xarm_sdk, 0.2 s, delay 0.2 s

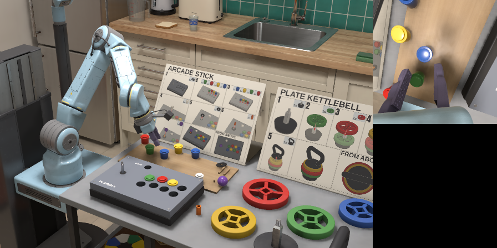R 448 80 85, 36 20 -91, 48 -88 0, 41. Camera 1314 -1195 912, -45 77 -44, 86 51 1
arm.set_servo_cartesian([448.2, 80.1, 84.9, 179.9, -24.4, 28.9])
arm.set_gripper_position(487)

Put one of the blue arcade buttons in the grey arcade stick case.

arm.set_servo_cartesian([466.3, 92.1, 42.7, 179.9, -24.4, 28.9])
arm.set_gripper_position(452)
